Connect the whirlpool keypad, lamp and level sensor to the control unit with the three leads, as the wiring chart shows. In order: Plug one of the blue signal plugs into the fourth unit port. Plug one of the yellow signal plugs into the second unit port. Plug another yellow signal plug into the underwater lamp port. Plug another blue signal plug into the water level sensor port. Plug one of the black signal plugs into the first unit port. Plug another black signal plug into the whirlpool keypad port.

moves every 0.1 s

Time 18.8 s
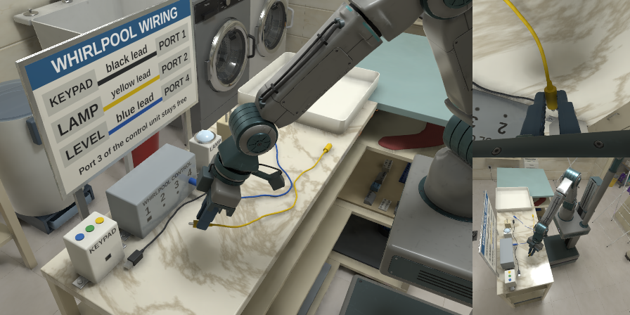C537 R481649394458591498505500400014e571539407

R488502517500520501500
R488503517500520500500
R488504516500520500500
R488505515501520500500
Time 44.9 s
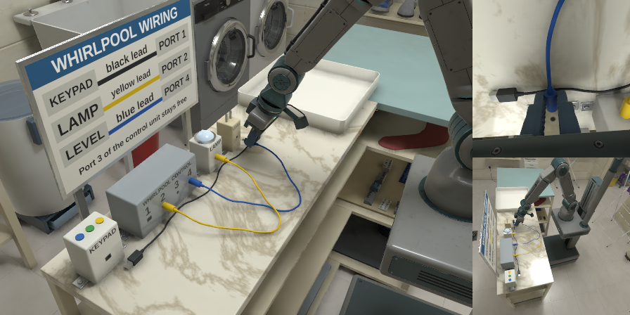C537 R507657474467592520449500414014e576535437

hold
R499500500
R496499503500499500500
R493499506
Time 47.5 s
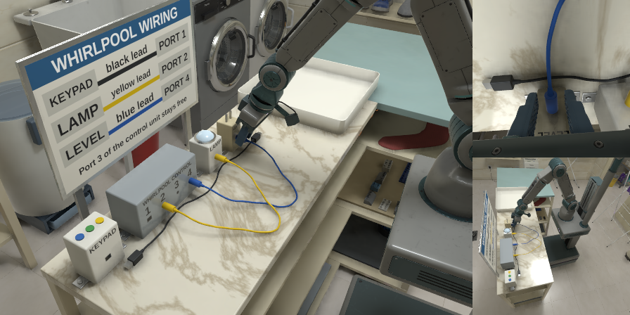C537 R502657477467592520450500414032e573537440

R506478492500499499500
R506469482500494498500
R501470470500488496500
R494478461501483495500
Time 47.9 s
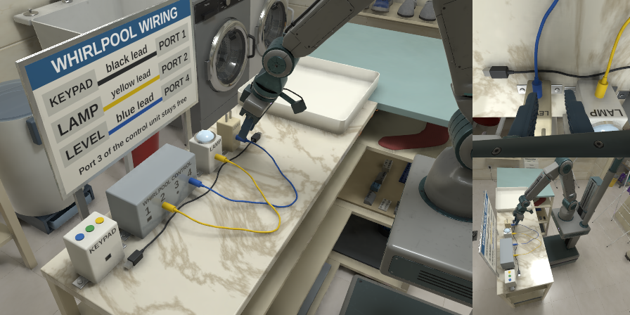C537 R503646468468593516460502408032e581532435

R488486455501481495500
R486491453501482495500
R484492453501482495500
R484493453501482495500
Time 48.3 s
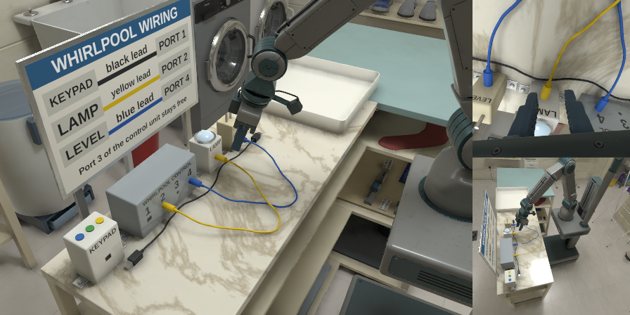C537 R497641448471595510486506401032e582531431

R484493454501481495500
R485493453501481495510
R485492453501482495500
R485492453501482495514
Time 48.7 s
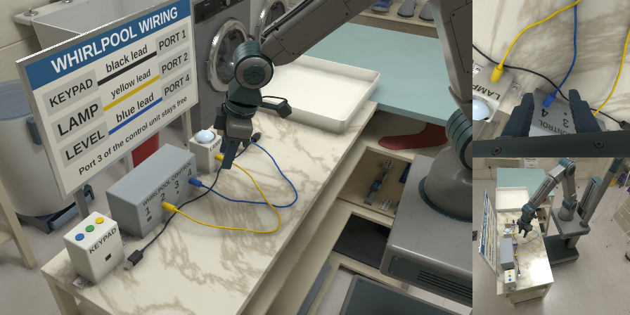C537 R491638429476597505514508401053e579533427

R485493454501481494500
R485492454501481495513
R485492453501482495500
R485492452501482495512
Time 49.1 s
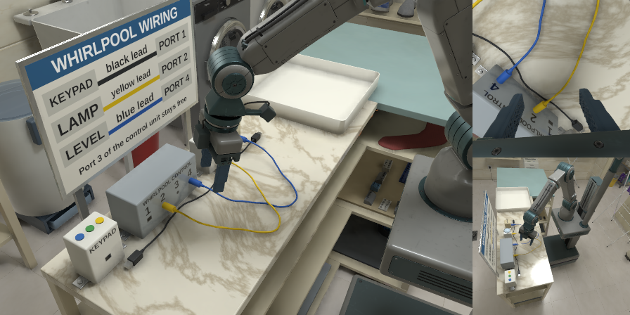C537 R485635409483599501540508409078e573536423

R484493453501482495500
R482498455501482495513
R479505458501481495500
R476516466501481495512e466529485
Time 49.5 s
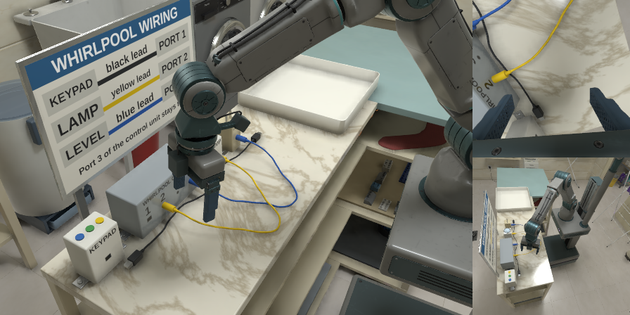C537 R479634392490599500561506421092e562544418

R473527477501482495500
R472535488501482495506
R472539494500482495500
R474537496500484496500
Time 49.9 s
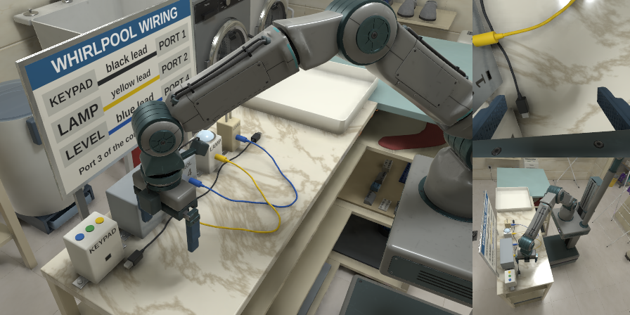C537 R466650385499600499582501442110e547560414

R477533496501489498500
R484524497501494499500
R493511498
hold
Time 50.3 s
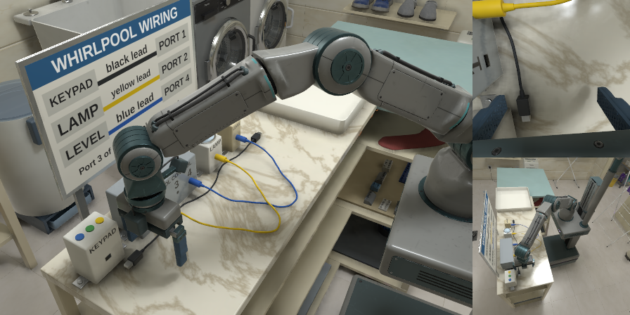C537 R460658384501600500586500449110e539572412

hold
R500500500
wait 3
R500499501
hold
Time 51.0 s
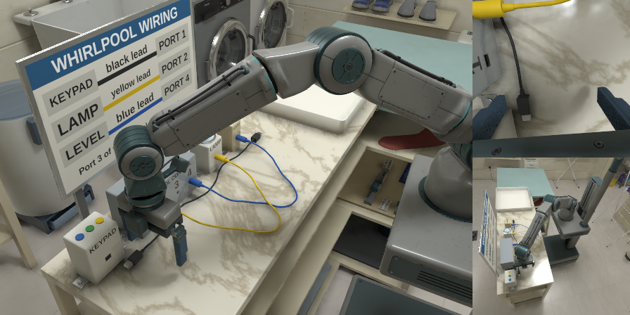C537 R460657384500600500586500449110e539572412

hold
R500500500
R500502500
R500511500
R500520500
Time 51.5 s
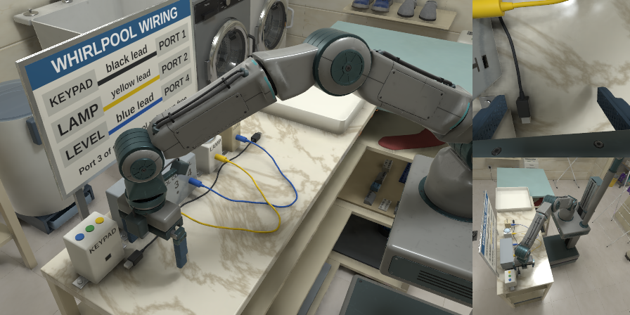C537 R460659384500600500586500449110e538573412

R501522500
R501517500
R500508501
hold
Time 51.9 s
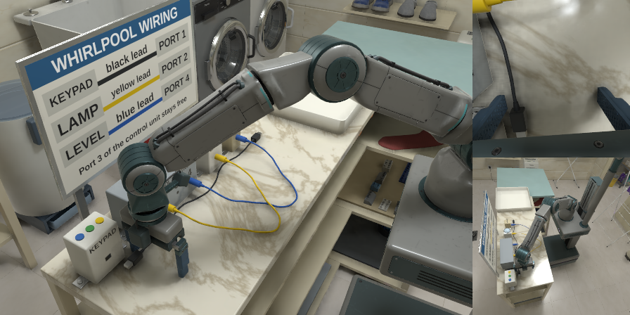C537 R460666384500600500586500449110e537576412

hold
hold
R500500500499500500460
R500500500499500500460
R501500500500500500460
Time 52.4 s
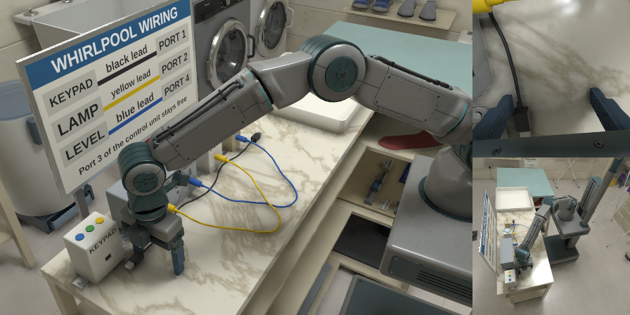C537 R460666384500600500586500449077e537576413

R501500499500500500460
R500500500500500500460
R500500501500500500478
hold
